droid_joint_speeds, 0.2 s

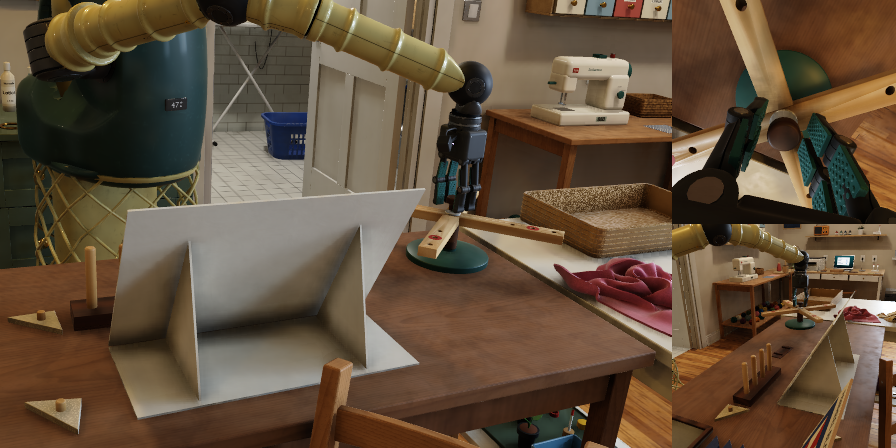R joints 111 -7 52 57 132 71 150, 878 202 128, 0 0 -100, -98 18 0, 45. Torso joints 576. Camera 1692 -1020 567, -64 69 -33, 71 70 8

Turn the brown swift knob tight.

[-0.12, 0.10, 0.28, 0.00, -0.32, 0.14, -1.86, 0.59, 0.000]
